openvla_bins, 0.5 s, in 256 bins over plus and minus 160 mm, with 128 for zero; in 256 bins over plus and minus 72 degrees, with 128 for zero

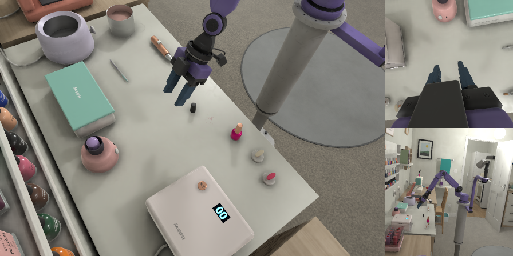R -49 -91 717, -46 69 56, -60 -71 37, 44. Camera 695, 7 -51 -86

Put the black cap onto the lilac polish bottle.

156 116 146 129 128 127 120
